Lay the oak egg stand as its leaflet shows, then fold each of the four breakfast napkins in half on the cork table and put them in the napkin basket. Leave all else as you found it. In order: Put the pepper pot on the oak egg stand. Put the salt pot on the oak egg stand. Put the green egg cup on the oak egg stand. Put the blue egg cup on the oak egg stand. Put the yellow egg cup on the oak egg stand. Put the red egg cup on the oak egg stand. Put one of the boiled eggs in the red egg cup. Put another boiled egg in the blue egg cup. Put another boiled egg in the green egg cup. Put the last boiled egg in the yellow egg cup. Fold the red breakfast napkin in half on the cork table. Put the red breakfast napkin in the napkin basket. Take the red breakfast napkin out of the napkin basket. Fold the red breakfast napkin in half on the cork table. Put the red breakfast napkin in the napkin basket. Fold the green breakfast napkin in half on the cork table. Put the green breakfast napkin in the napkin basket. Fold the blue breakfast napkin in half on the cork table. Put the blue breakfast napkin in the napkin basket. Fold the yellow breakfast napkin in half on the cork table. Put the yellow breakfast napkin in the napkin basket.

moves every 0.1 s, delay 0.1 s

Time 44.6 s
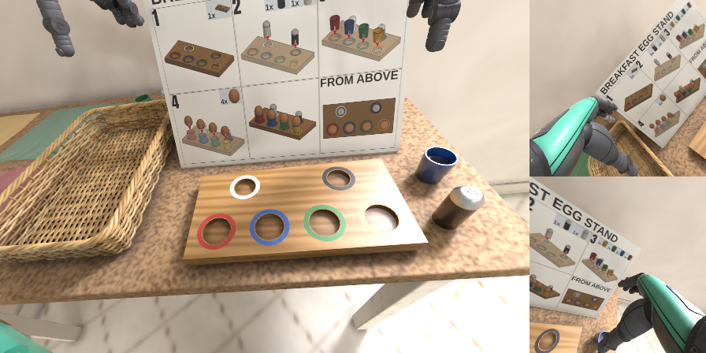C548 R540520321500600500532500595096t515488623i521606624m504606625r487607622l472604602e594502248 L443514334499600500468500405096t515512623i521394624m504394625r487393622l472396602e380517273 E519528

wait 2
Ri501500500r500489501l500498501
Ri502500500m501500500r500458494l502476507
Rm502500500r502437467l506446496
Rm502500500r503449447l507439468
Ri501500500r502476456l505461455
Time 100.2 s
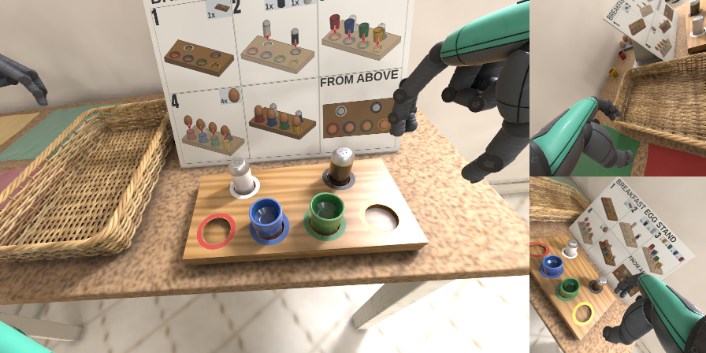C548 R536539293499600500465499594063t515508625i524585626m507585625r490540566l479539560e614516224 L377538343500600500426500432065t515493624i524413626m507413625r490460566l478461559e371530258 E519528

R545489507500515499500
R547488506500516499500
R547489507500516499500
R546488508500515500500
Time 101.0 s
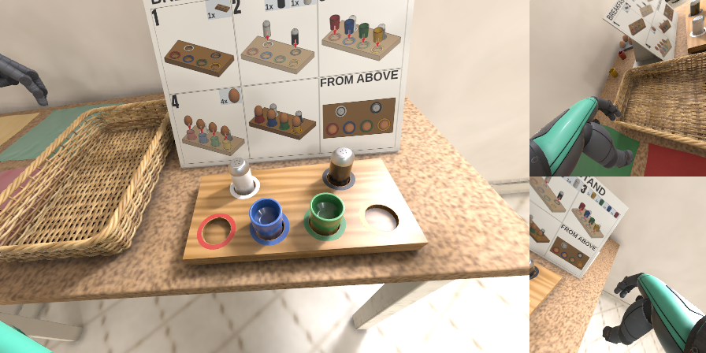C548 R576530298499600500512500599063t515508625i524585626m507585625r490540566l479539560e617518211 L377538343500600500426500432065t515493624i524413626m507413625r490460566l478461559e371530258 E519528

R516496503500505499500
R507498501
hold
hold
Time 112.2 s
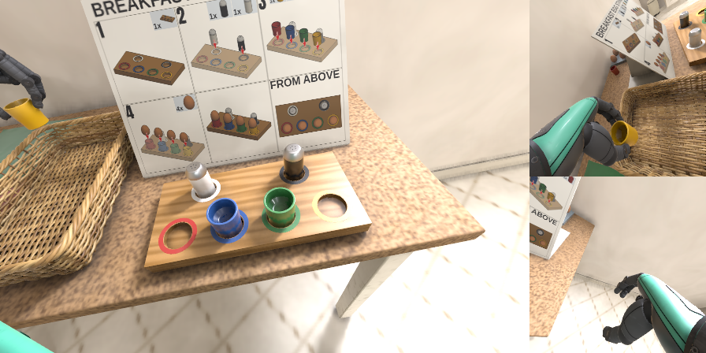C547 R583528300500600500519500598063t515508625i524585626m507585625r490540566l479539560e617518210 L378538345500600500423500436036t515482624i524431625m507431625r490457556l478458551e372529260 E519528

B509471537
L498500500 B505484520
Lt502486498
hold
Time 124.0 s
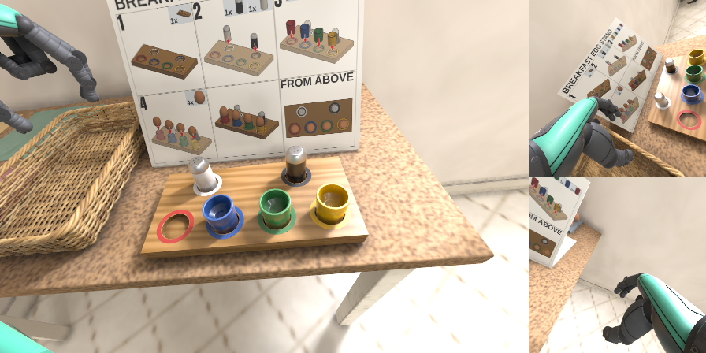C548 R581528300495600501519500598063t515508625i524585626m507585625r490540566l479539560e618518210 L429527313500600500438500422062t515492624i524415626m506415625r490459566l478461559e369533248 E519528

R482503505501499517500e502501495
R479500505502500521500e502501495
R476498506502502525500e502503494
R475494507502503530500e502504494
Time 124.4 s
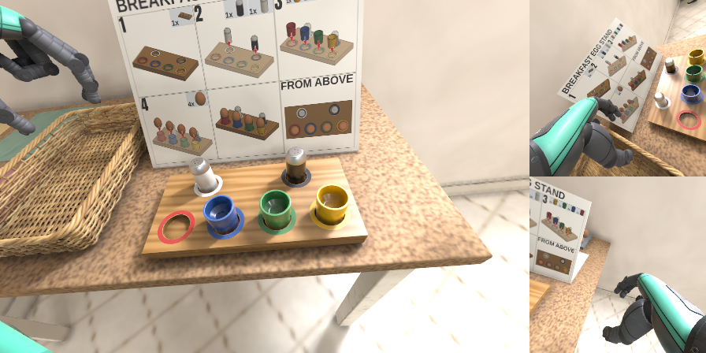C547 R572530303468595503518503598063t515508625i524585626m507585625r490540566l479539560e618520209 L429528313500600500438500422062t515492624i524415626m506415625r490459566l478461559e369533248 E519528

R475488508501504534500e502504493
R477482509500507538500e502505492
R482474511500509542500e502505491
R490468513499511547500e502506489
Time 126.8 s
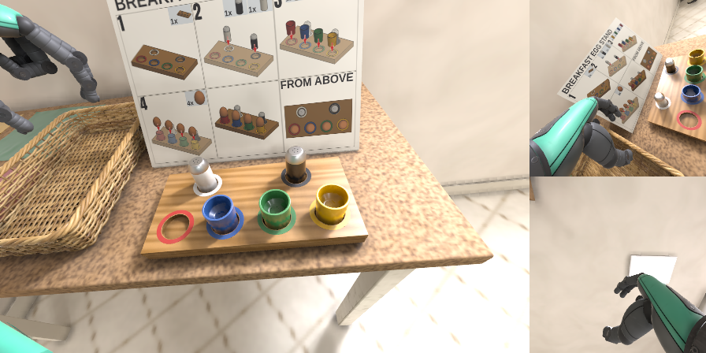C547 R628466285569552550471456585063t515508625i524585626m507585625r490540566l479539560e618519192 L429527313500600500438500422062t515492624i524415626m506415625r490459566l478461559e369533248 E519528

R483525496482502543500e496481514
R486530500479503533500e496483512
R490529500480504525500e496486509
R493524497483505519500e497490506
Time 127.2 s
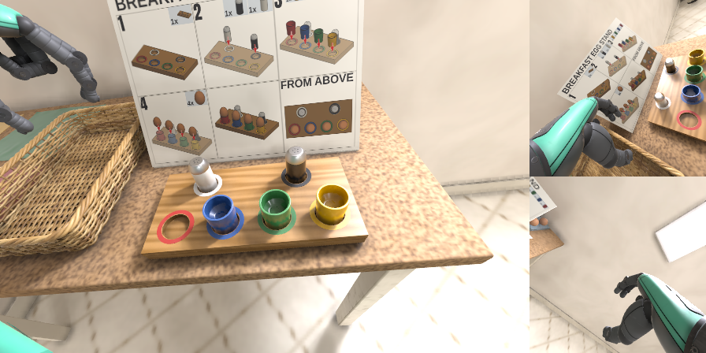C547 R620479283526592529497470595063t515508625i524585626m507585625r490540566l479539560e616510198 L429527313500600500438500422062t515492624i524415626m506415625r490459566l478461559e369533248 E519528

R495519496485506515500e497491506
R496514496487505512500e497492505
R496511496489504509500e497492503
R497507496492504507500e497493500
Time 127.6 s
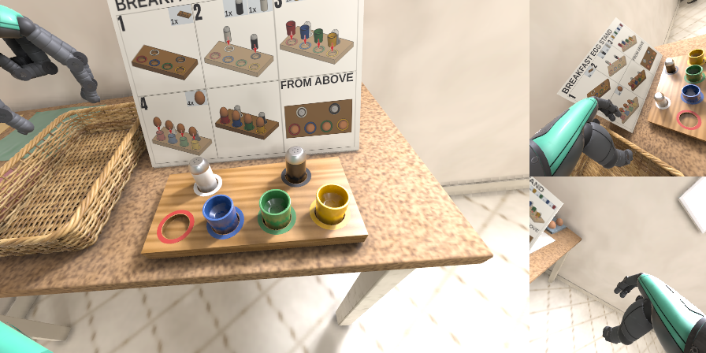C547 R617487281506599508509492599063t515508625i524585626m507585625r490540566l479539560e615506201 L429527313500600500438500422062t515492624i524415626m506415625r490459566l478461559e369533248 E519528

R498504496494503505500
R499502498497501503500
R500501499
hold
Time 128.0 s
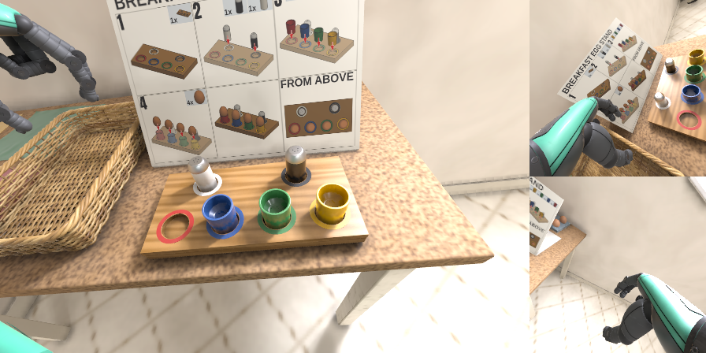C548 R615489280500600500513500599063t515508625i524585626m507585625r490540566l479539560e614504201 L429527313500600500438500422062t515492624i524415626m506415625r490459566l478461559e369533248 E519528

hold
hold
B500498502
B500493506
B501486513
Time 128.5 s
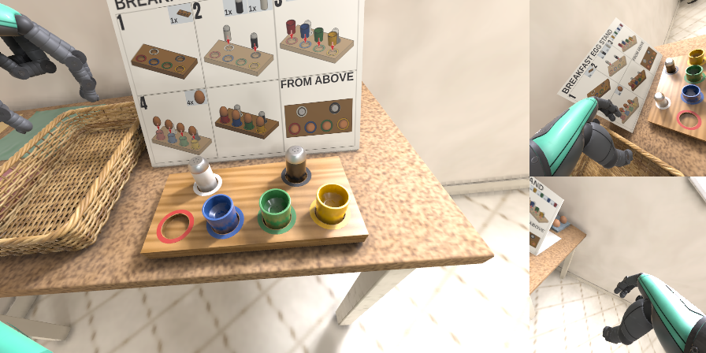C548 R616489279500600500512500599063t515508625i524585626m507585625r490540566l479539560e614504201 L429527313500600500438500422062t515492624i524415626m506415625r490459566l478461559e369533248 E519528

B501478520
B501470527
B502463534
B503457540
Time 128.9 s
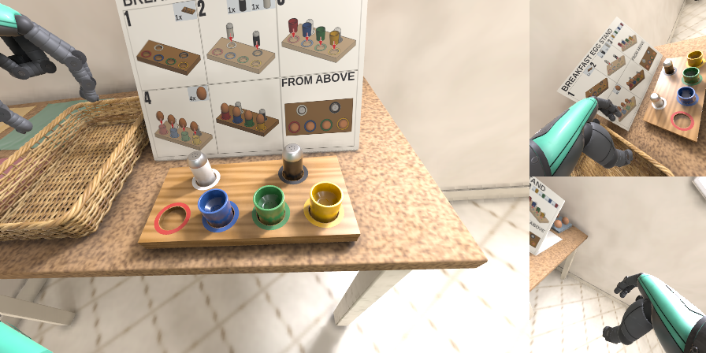C548 R616489280500600500512500599063t515508625i524585626m507585625r490540566l479539560e614504201 L429527313501600500438500422062t515492624i524415626m506415625r490459566l478461559e369533248 E519528

B503451546
B503446551
B504442555
B505438558
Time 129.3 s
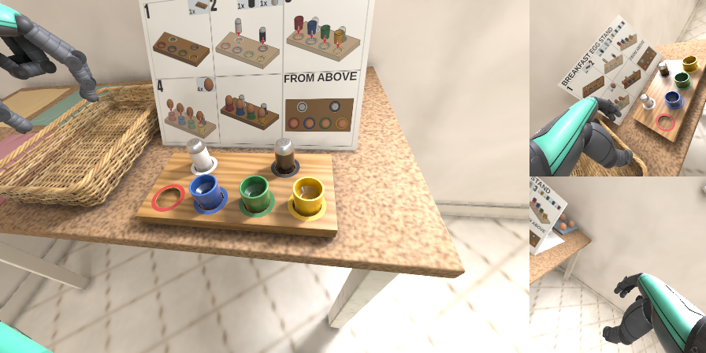C548 R616489280500600500512500599063t515508625i524585626m507585625r490540566l479539560e614504201 L429527313501600500438501422062t515492624i524415626m506415625r490459566l478461559e369533248 E519528

B505435560
B505433562
B505432563
B505432563
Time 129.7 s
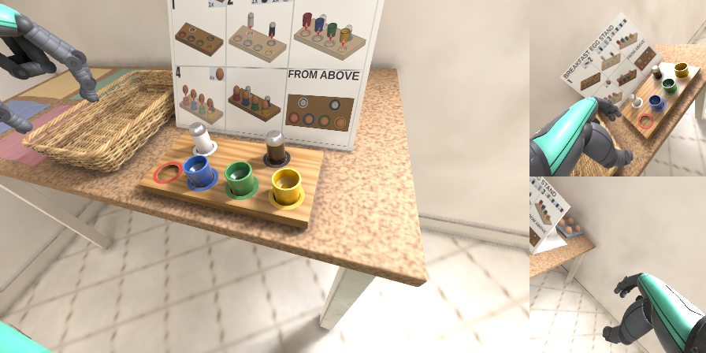C548 R616489279500600500512500599063t515508625i524585626m507585625r490540566l479539560e614504201 L429527313500600500438501422062t515492624i524415626m506415625r490459566l478461559e369533248 E519528

B505434562
B505436560
B505439557
B504442553
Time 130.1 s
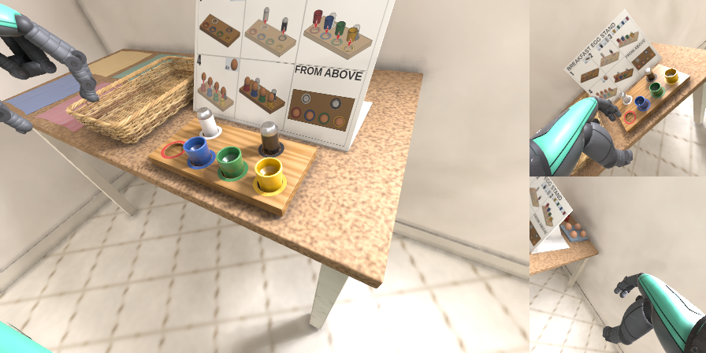C547 R616489279500600501512499599063t515508625i524585626m507585625r490540566l479539560e617504203 L429527313500600500438501422062t515492624i524415626m506415625r490459566l478461559e371533245 E519528

B503447549
B503453544
B503459538
B502466532
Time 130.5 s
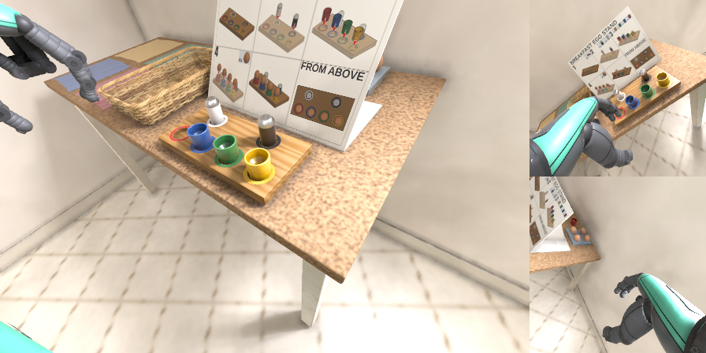C547 R616489279500600500512500599063t515508625i524585626m507585625r490540566l479539560e616504202 L429527313500600500438501422062t515492624i524415626m506415625r490459566l478461559e370533246 E519528

B501473525
B500480518
B500488511
B500496505
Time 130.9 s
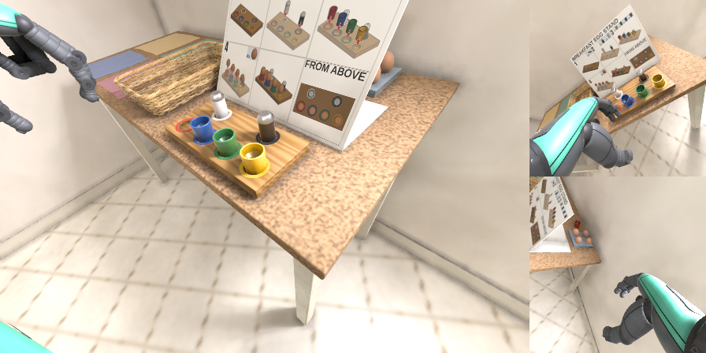C548 R616489279500600500512500599063t515508625i524585626m507585625r490540566l479539560e614504201 L429527313500600500438500422062t515492624i524415626m506415625r490459566l478461559e368533248 E519528

B501497506
B501493514
B502488524
B503483532
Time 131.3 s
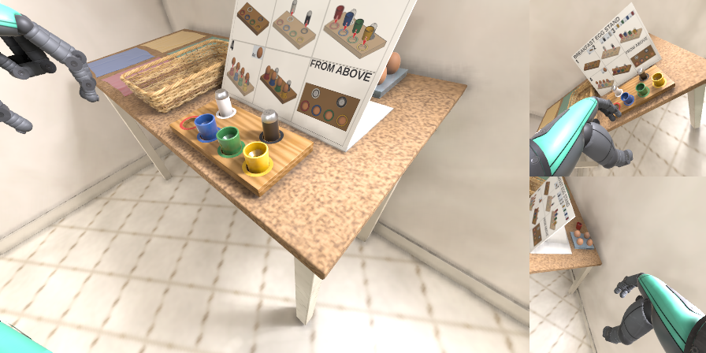C548 R616489280500600500512500599063t515508625i524585626m507585625r490540566l479539560e615504201 L429527313501600500438501422062t515492624i524415626m506415625r490459566l478461559e369533247 E519528

B504478540
B505475549
B506472557
B507468563
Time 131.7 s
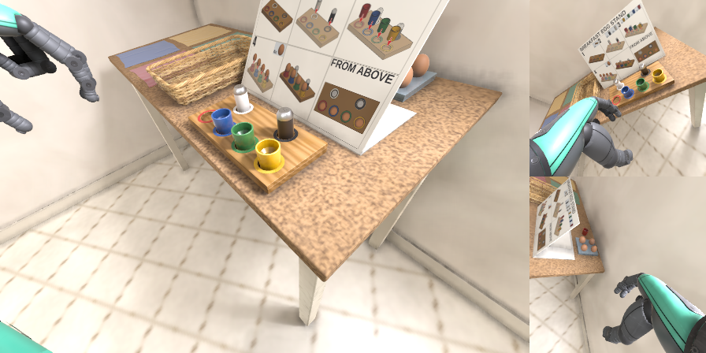C548 R616489279500600501512499599063t515508625i524585626m507585625r490540566l479539560e614504201 L429527313500600500438500422062t515492624i524415626m506415625r490459566l478461559e369533248 E519528

B507464568
B508462573
B509460577
B509459580
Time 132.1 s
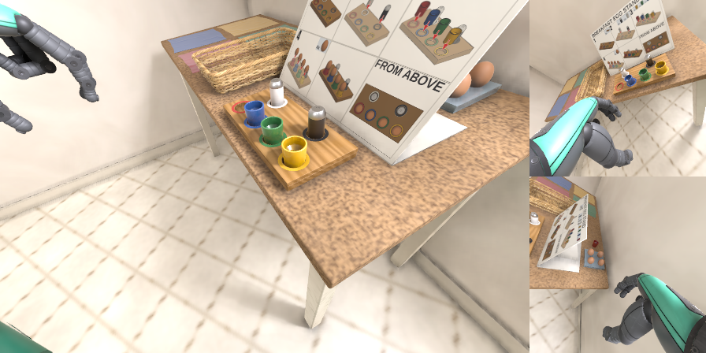C547 R616489279500600500512500599063t515508625i524585626m507585625r490540566l479539560e614504201 L429527313500600500438501422062t515492624i524415626m506415625r490459566l478461559e369533248 E519528

B509458582
B509458582
B509458581
B509459580
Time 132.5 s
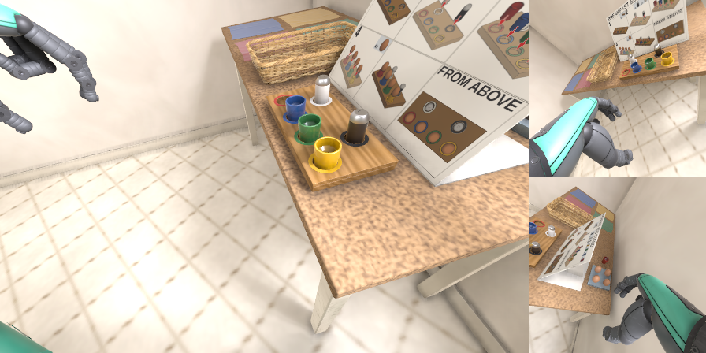C548 R616489279500600500512500599063t515508625i524585626m507585625r490540566l479539560e614504201 L429527313501600500438501422062t515492624i524415626m506415625r490459566l478461559e369533248 E519528

B509460578
B508462574
B508465568
B507468563
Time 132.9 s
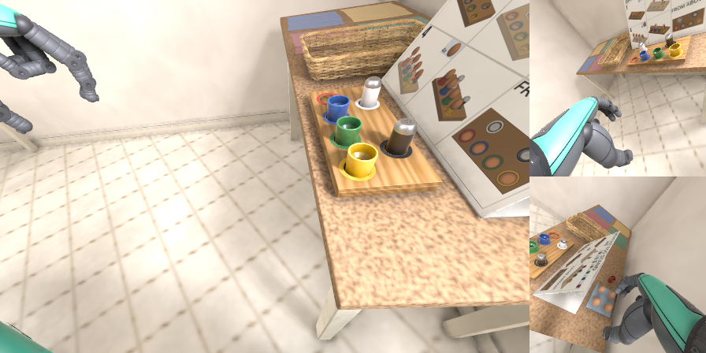C548 R616489279500600500512500599063t515508625i524585626m507585625r490540566l479539560e614504201 L429527313500600500438501422062t515492624i524415626m506415625r490459566l478461559e369533248 E519528

B506471557
B505474550
B504478542
B503483533
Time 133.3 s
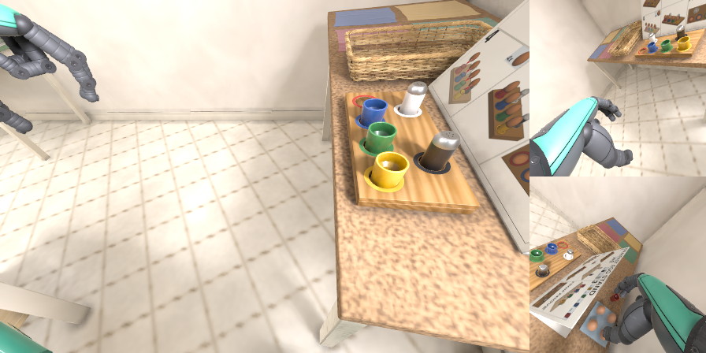C548 R616489279500600500512500599063t515508625i524585626m507585625r490540566l479539560e614504201 L429527313500600500438501422062t515492624i524415626m506415625r490459566l478461559e369533248 E519528

B502487524
B501492515
B500497507
hold
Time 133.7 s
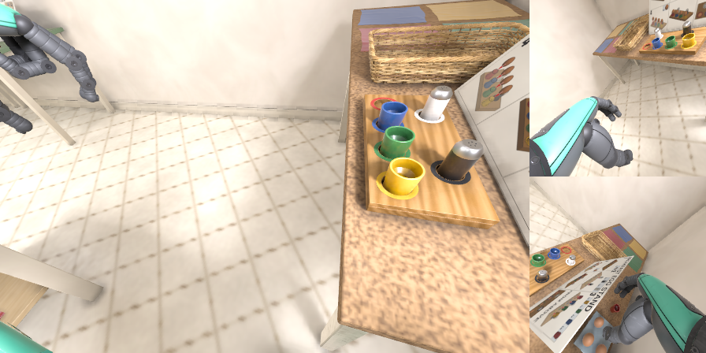C548 R616489279500600500512500599063t515508625i524585626m507585625r490540566l479539560e614504201 L429527313500600500438500422062t515492624i524415626m506415625r490459566l478461559e368533248 E519528

hold
hold
hold
hold
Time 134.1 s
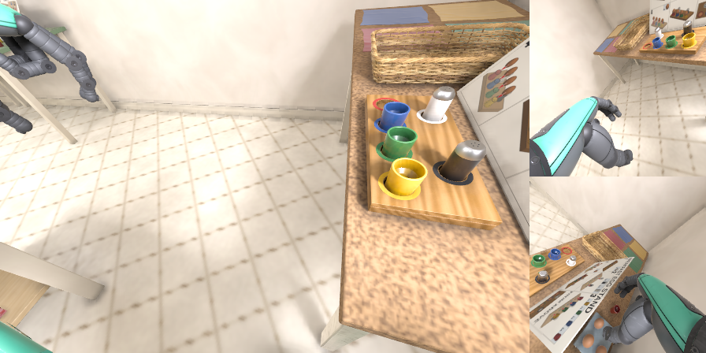C548 R616489279500600500512500599063t515508625i524585626m507585625r490540566l479539560e614504201 L429527313500600500438500422062t515492624i524415626m506415625r490459566l478461559e369533248 E519528

hold
hold
E492498
E468493
E435487
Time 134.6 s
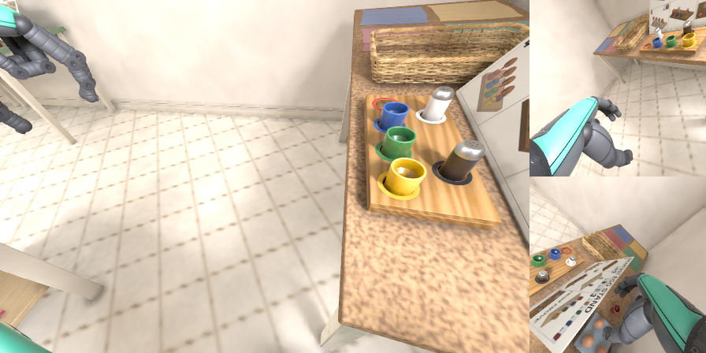C548 R615489280500600500512500599063t515508625i524585626m507585625r490540566l479539560e614504201 L428527312500600500438500421062t515492624i524415626m506415625r490459566l478461559e369533247 E519528

E404481
E388477
E392478
E415482
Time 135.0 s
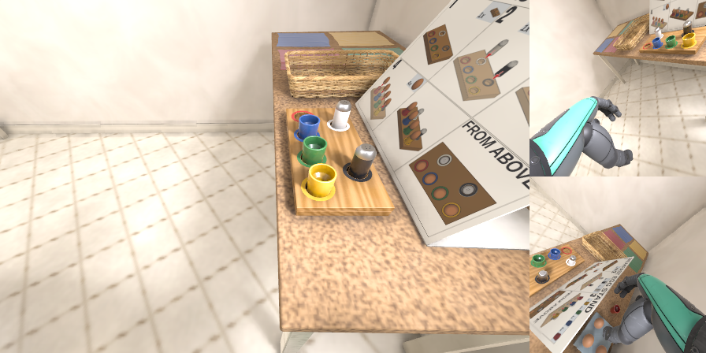C545 R593490314500600500480500598063t515508625i524585626m507585625r490540566l479539560e616505239 L405528286500600500466500406062t515492624i524415626m506415625r490459566l478461559e369535205 E499524

E449490
hold
hold
hold
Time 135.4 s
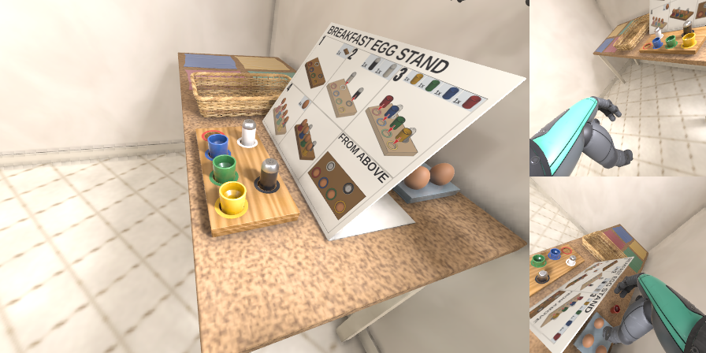C540 R566492336500600500455500589063t515508625i524585626m507585625r490540566l479539560e609507270 L393530258500600500492500400062t515492624i524415626m506415625r490459566l478461559e380536171 E482520

hold
hold
hold
R505501503t500497500i500503500m499503500
R512503507e500506504
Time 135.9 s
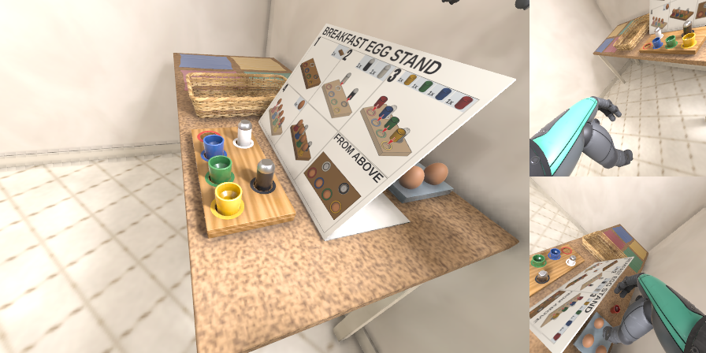C540 R565492337500600500454500589063t515508625i524585626m507585625r490540566l479539560e609507271 L392530257500600500493500400062t515492624i524415626m506415625r490459566l478461559e380536170 E482520

R518505511500501500500m500503500e500509506
R523506514e500508505
R528507516500501500500
R530510519500501500500
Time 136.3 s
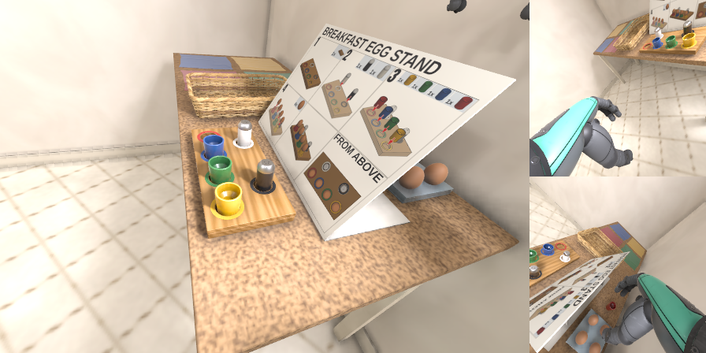C540 R574495342500600500455500589068t515505625i524588626m506589625r490540566l479539560e609510273 L392530257500600500493500400062t515492624i524415626m506415625r490459566l478461559e380536170 E482520

R528513521500502500500
R525518522
R519523522500501499500
R512528522500501499500
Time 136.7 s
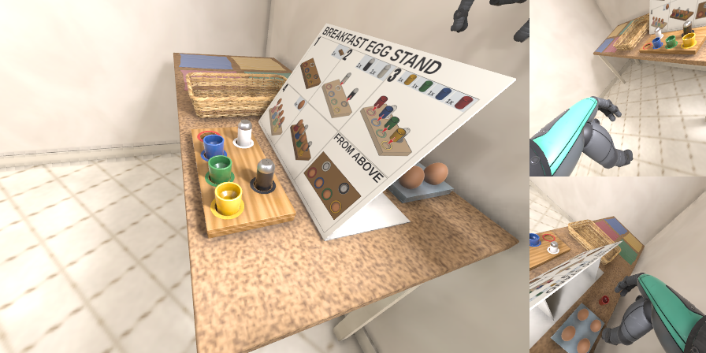C540 R586501351500600500457500590068t515505625i524588626m507589625r490540566l479539560e609512274 L392530257500600500493501400062t515492624i524415626m506415625r490459566l478461559e380536170 E482520

R506531521
R501532520501501500500
R498533519
R497533518e503508499
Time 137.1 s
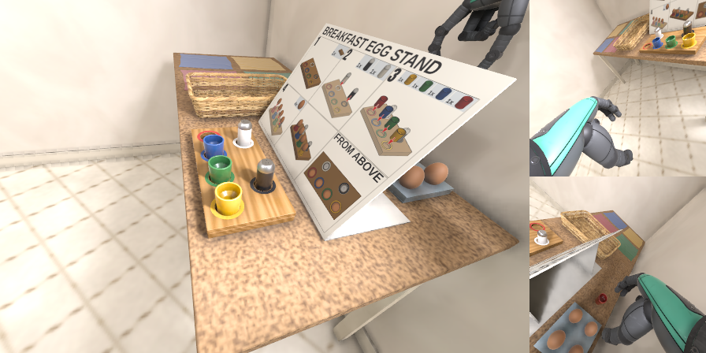C540 R588515360500600500458500591068t515505625i524588626m507589625r490540566l479539560e610517274 L392530257500600500493500400062t515492624i524415626m506415625r490459566l478461559e380536170 E482520

R497533518
R497532519
R497534519500501500500
R496534519
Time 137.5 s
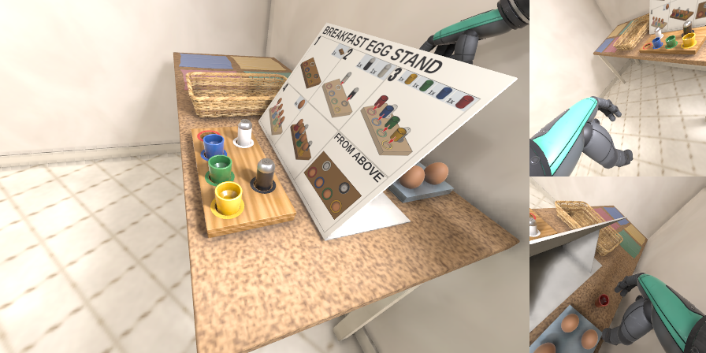C540 R586529368500600500458500591068t515505625i524588626m507589625r490540566l479539560e610520275 L392530257500600500493500400062t515492624i524415626m506415625r490459566l478461559e380536170 E482520

R496533519
R496532519
R495532519
R493531519
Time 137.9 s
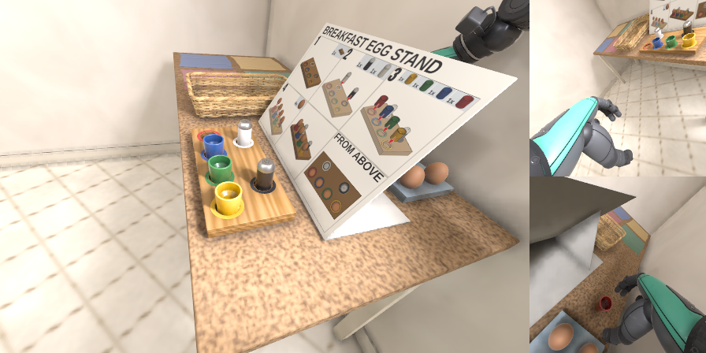C540 R585544377500600499458501591068t515505625i524588626m507589625r490540566l479539560e609523278 L392530257500600500493500400062t515492624i524415626m506415625r490459566l478461559e380536170 E482520

R493527518e493501507
R494523515e493500507
R495516511e494502506
R497512508
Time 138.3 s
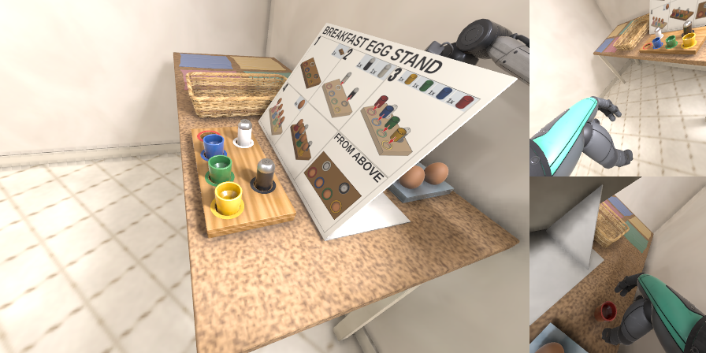C540 R582554384500600500458500591068t515505625i524588626m507589625r490540566l479539560e605524282 L392530257500600500493500400062t515492624i524415626m506415625r490459566l478461559e380536170 E482520

R498505504
hold
hold
R501499500
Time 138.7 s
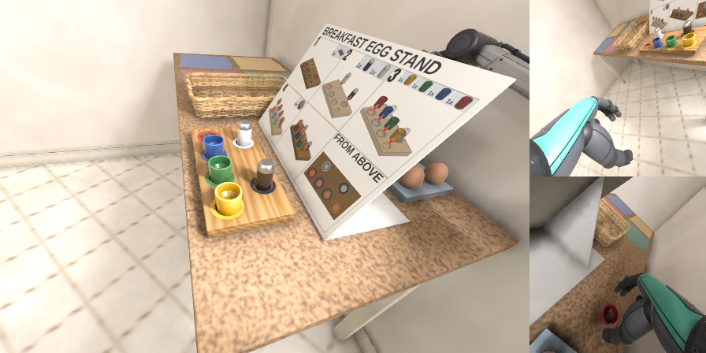C540 R581558386500600500458500591068t515505625i524588626m507589625r490540566l479539560e604525284 L392530257500600500493500400062t515492624i524415626m506415625r490459566l478461559e380536170 E482520

hold
hold
R501502500
R502504500
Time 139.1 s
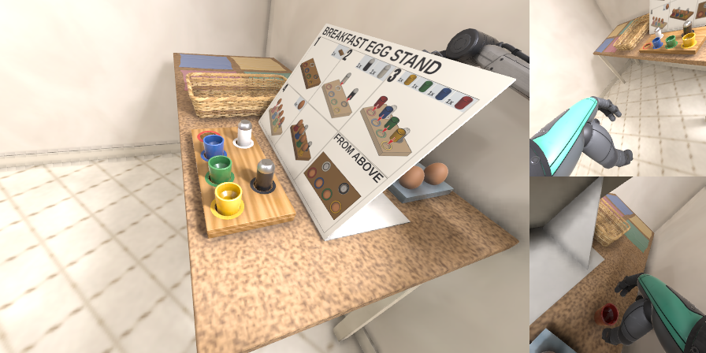C540 R581558386500600500458500591068t515505625i524588626m507589625r490540566l479539560e604525284 L392530257500600500493500400062t515492624i524415626m506415625r490459566l478461559e380536170 E482520

R503506500
R503508500
R502510500
R501511500
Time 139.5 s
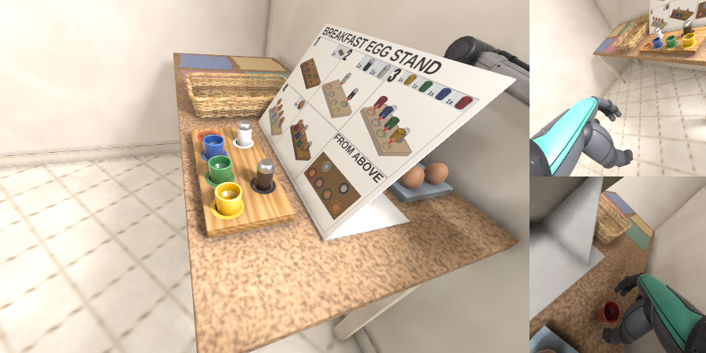C540 R582561386500600500458500591068t515505625i524588626m507589625r490540566l479539560e604526283 L392530257500600500493500400062t515492624i524415626m506415625r490459566l478461559e380536170 E482520

R500511500
R500510500
R500507500
R500505500
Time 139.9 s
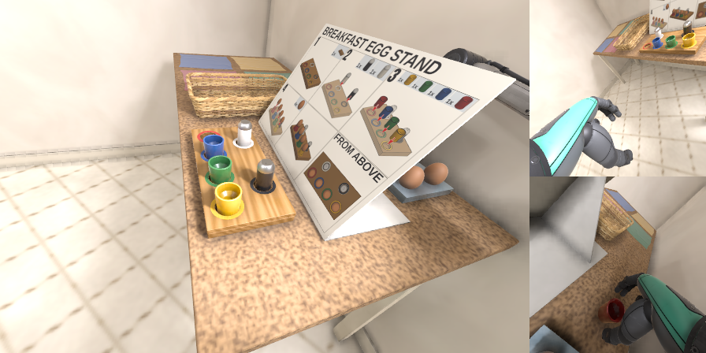C540 R582566386500600500458500591068t515505625i524588626m507589625r490540566l479539560e605528283 L392530257500600500493500400062t515492624i524415626m506415625r490459566l478461559e380536170 E482520

hold
hold
hold
Rt500505500i500496500m500495500
hold
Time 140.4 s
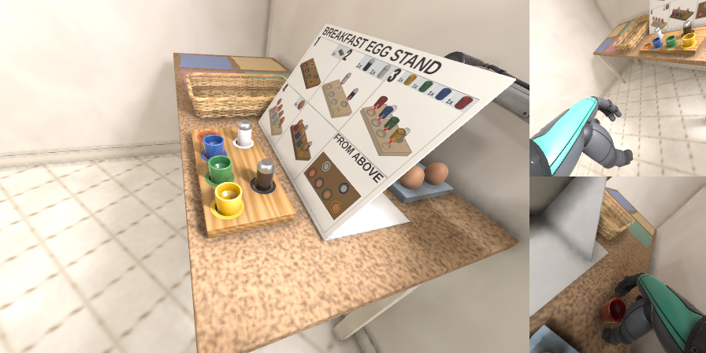C540 R582567386500600500458500591068t515505625i524588626m507589625r490540566l479539560e605528283 L392530257500600500493500400062t515492624i524415626m506415625r490459566l478461559e380536170 E482520

Ri500496500m500495500
Rt500504500i500496500m500495500
Rt500504500i500496500m500495500
Rt500504500i500495500m500495500
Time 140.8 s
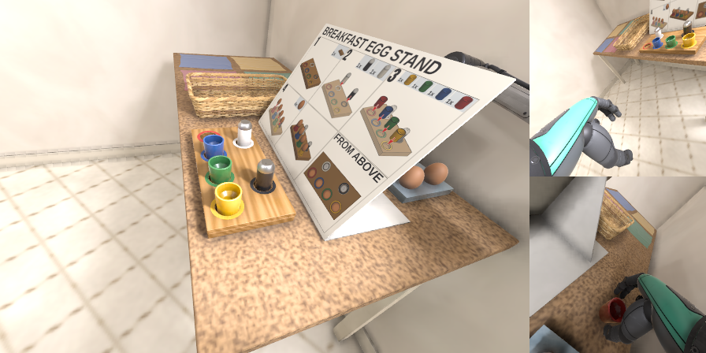C540 R582567386500600500458500591056t515511625i524583626m507582625r490540566l479539560e605528283 L392530257500600500493500400062t515492624i524415626m506415625r490459566l478461559e380536170 E482520

Rt500504500i500495500m500495500
Rt500504500i500495500m500495500
Rt500504500i500495500m500495500
Rt500504500i500494500m500495500
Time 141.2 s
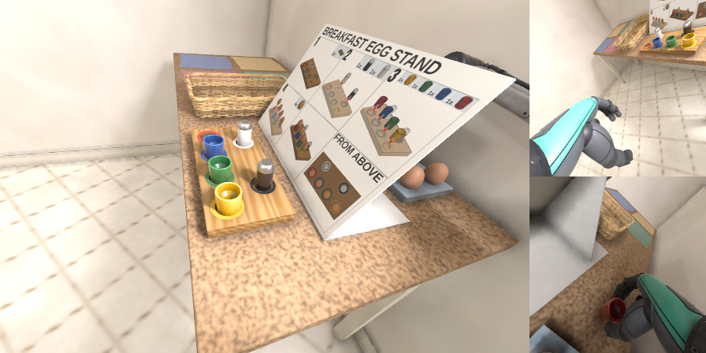C540 R582566386500600500458500591046t515515625i524577626m506575625r490540566l479539560e605528283 L392530257500600500493500400062t515492624i524415626m506415625r490459566l478461559e380536170 E482520

Rt500504500i500494500m500495500
Rt500499500i500494500m500495500
Ri500494500m500499500
Ri500494500
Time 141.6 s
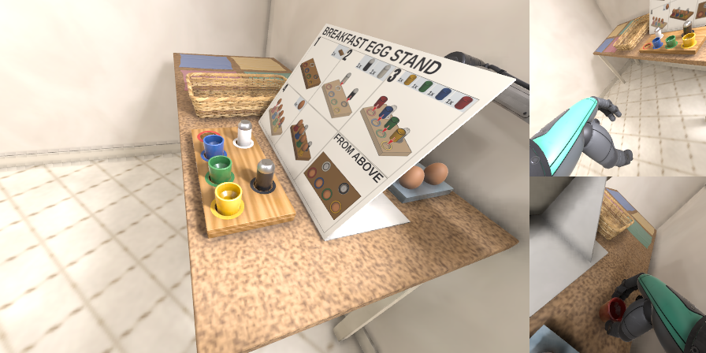C540 R582566386500600500458500591039t515517625i524570626m507571626r490540566l479539560e605528283 L392530257500600500493500400062t515492624i524415626m506415625r490459566l478461559e380536170 E482520

Rt500504499i500499499m500498499
Rt501510499i499498499m500496499r500500499l500500499
Rr500500497l501500497
Rt501508499i499497499
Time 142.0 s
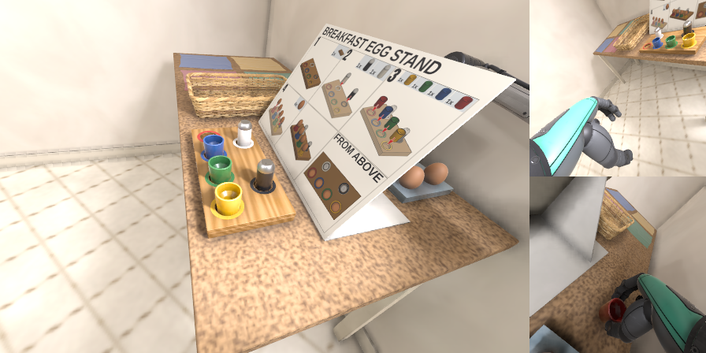C540 R582567386500600500458500591037t515517624i524568625m507570625r490540565l479539559e605528283 L392530257500600500493500400062t515492624i524415626m506415625r490459566l478461559e380536170 E482520

Rt500508499i500496499m500496499r500500497l501500497
Rt500509499i500495499m500495499r500500497l500500497
hold
Rr500500497l500501498
